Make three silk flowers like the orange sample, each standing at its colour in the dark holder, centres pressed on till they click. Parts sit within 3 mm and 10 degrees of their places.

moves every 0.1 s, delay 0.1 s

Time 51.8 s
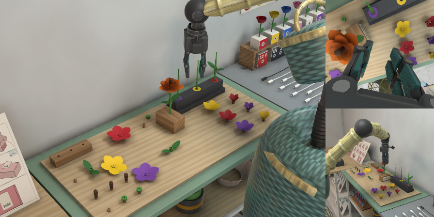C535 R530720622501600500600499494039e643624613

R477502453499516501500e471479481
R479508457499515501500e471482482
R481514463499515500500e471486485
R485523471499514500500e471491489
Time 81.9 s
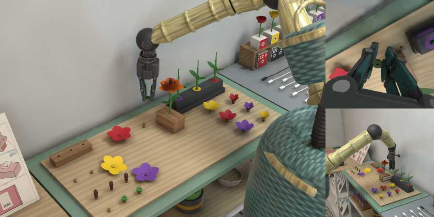C535 R491747639501600500600499494017e600640621

R517466511500489500500
R525465516500486500500e534494505
R531466520500483500500e538498508
R533469523500482500500e539500507
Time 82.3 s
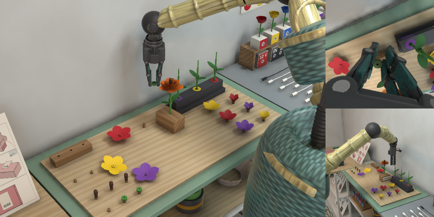C535 R500734645500600500599500511017e614637622

R535473524500482499500e538502507
R537478525500482499500e538504507
R539484527500482500500e539507508
R541490527500483500500e538510507
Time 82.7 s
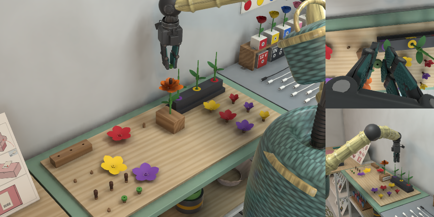C535 R517722657500600499591500541017e631639626

R540493527500483499500e536512506
R537496525501484499500e532512506
R530499520501487499500e526510505
R522503514500491499500
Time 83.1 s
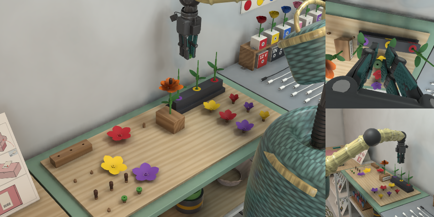C535 R532720667500600499581500559017e646644628

R512509508500495499500
R505512504500498500500
R501509501
hold
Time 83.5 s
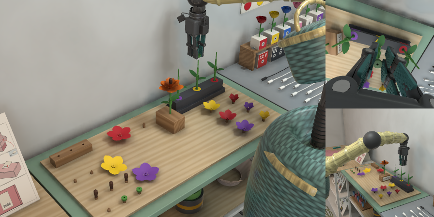C535 R537724670500600499576500565017e648647629

hold
hold
R500503499
R500507499
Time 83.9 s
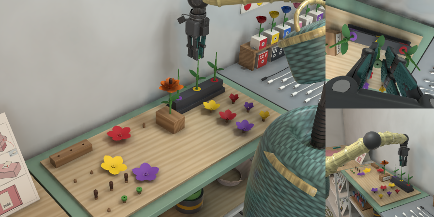C535 R537725670500600499576500564017e648647629

R500509499
R499509499
R500512500
R500514500e500508504
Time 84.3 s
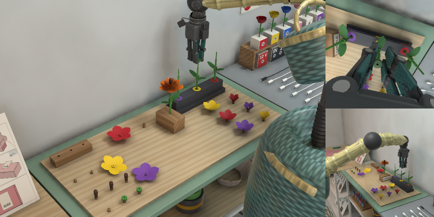C535 R537731670501600499576500564017e648648630

R500514500
R500512500
R500507499
hold
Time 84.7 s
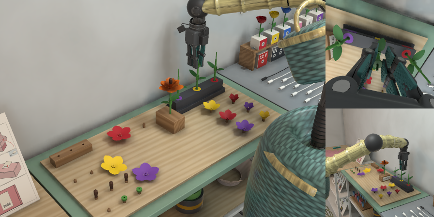C535 R537735670500600499576500564017e648650631

hold
hold
R500500499500499500515
hold
hold
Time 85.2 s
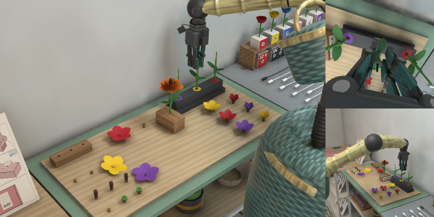C535 R537735670500600499576500565029e648650631

hold
R499497500
R499488500
R500479499
